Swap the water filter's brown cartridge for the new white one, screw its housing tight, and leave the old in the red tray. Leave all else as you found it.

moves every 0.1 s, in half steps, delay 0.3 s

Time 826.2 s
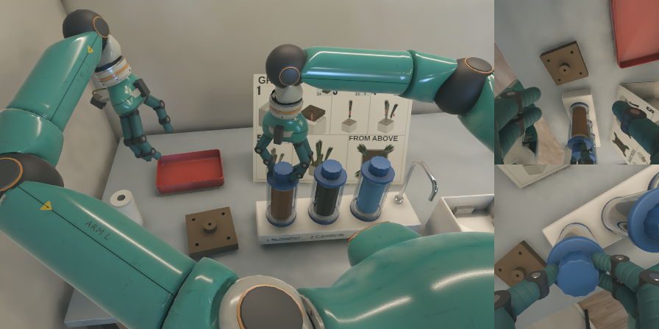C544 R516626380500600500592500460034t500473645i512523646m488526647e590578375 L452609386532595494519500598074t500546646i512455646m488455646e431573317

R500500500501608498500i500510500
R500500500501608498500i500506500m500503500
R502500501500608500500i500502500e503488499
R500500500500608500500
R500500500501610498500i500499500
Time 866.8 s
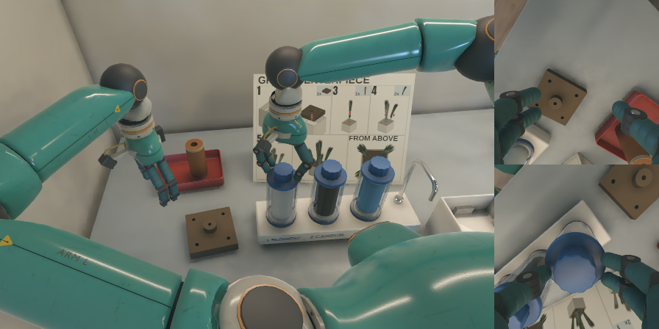C544 R516627379500600500411501545051t500465645i512533646m488533647e589559370 L450627370500600500436500576074t500546645i512455646m488455647e425570299

R498500499500538500500i500494500m500493500e498488495
R498500499500576500500t500507498i500495499m500496499
R498502499501590498500t500519493i500487496m500489496
R498500499503592499500t500529487i500478492m500480492e494480488
R498500499502594501500t500529487
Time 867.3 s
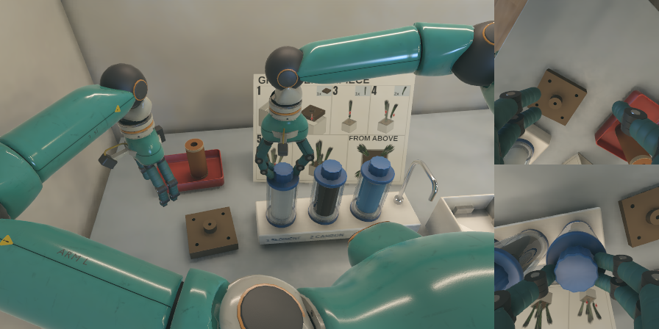C544 R516627379501600500401501514035t500472646i512526647m488524647e589560370 L450627370500600500436500576074t500546645i512455646m488455647e425570299

R497500501502594501500t500531486i500476491m500479492e494480488
R495500502500592500500i500476492
R495498502500594500500e491480487
R495500502502594501500
R494500504503594499500
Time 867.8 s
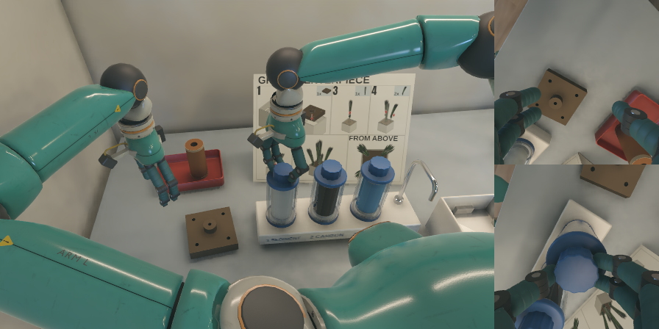C544 R517627379501600500447501585032t500474645i512524646m488522646e588556368 L450627370500600500436500576074t500546645i512455646m488455647e425570299

R496498505503594499500e488478483
R495498506502592501500
R495500506502580501500
R497498507502564501500e491486487
R500498504501538498500e493488488
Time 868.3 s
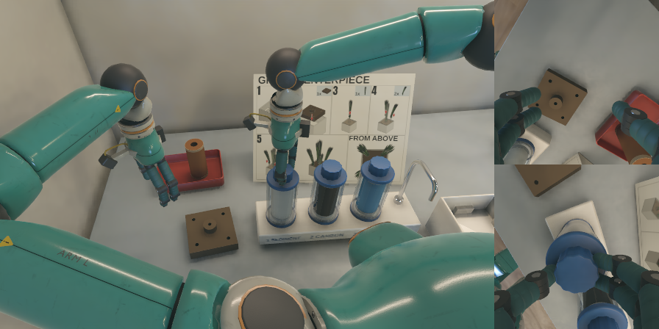C544 R517627379501600499532500595032t500474645i512524646m488522646e586550364 L450627370500600500436500576074t500546645i512455646m488455647e425570299

R501500503500516500500i500480492m500475491
R504500502
hold
R504500502501508498500
R504500500501526498500
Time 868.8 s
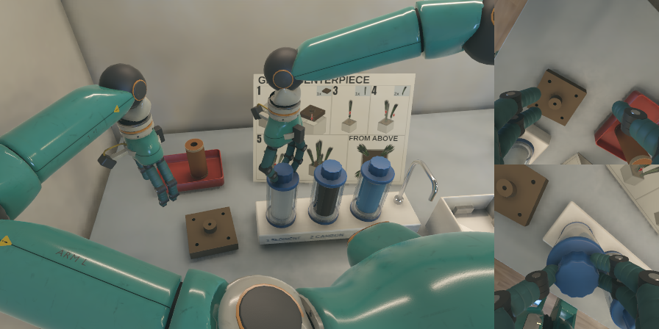C544 R516627379500600499570500571032t500474645i512521646m488525646e585548362 L450627370500600500436500576074t500546645i512455646m488455647e425570299

R504500500500542500500
R504500500500532500500
Ri500483494m500474491
hold
hold
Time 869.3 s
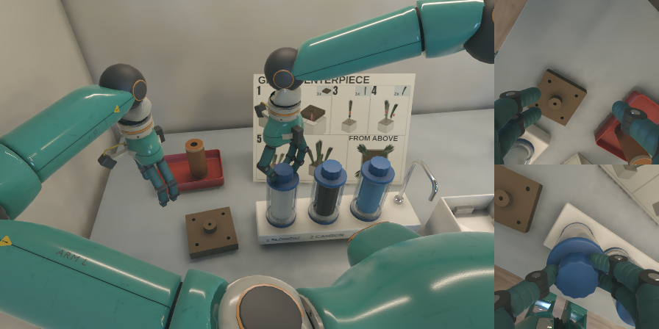C544 R515628380500600500580500560031t500474645i512520645m488525646e584547361 L450627370500600500436500576074t500546645i512455646m488455647e425570299

Rt500516495i500492497m500486496
Rt500499500i500500499m500499500
Rt500499500i500502500m500501500
R504494495t500498500i500503500m500503500
R504468495498502499500t500498500i500503500m500504500
R506440496t500493500i500511500m500508500e510472485
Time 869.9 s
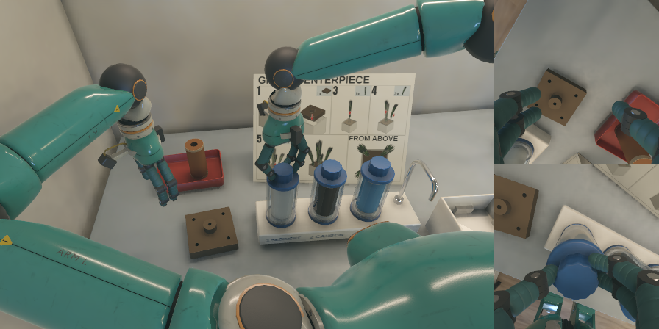C544 R516627380500600500583500556033t500472645i512520645m488526647e584546361 L450627370500600500436500576074t500546645i512455646m488455647e425570299

R523426493t500485500i500520500m500513500
R544426488t500489500i500516501
R562438481
R575450478
R570464478e569460484
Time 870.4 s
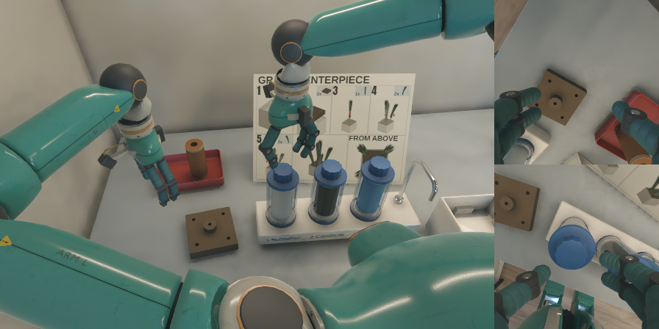C544 R520614378500600499584500554057t500461645i512535646m488536647e588541358 L450627370500600500436500576074t500546645i512455646m488455647e426570299

R560476482
R534488490
hold
hold
hold
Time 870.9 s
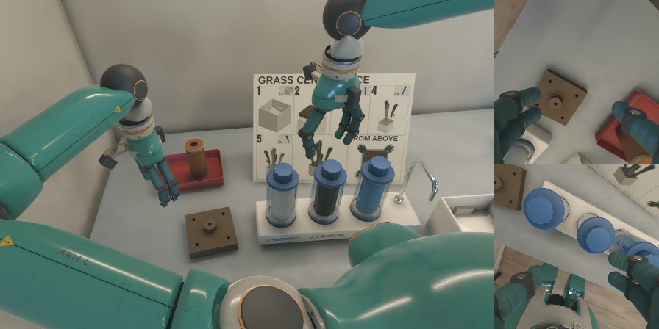C544 R537604373499600499584501555065t500458645i512540647m488540647e607530355 L450627370500600500436500576074t500546645i512455646m488455647e425570299

hold
hold
hold
hold
hold
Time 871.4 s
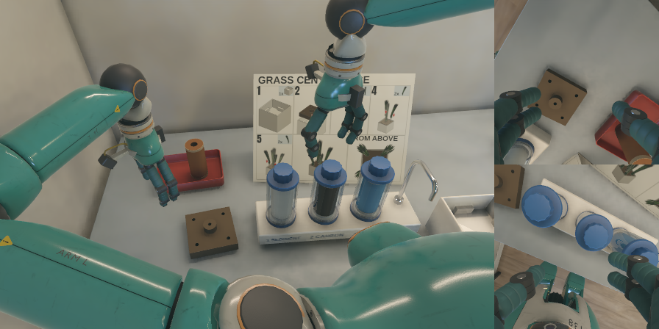C544 R537603373500600499584500555065t500458645i512540647m488541647e608529355 L450627370500600500436500576074t500546645i512455646m488455647e425570299

hold
hold
hold
hold
hold
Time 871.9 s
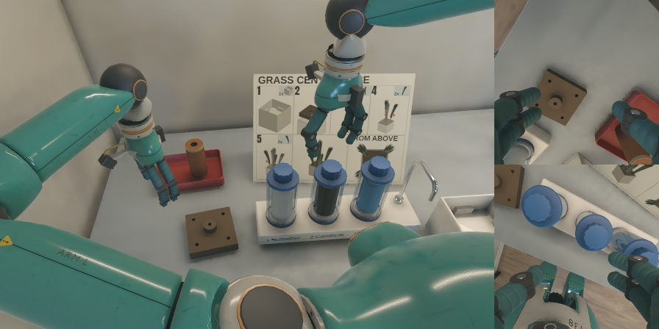C544 R537603373500600499584500555065t500458645i512540647m488541647e608529355 L450627370500600500436500576074t500546645i512455646m488455647e425570299

done
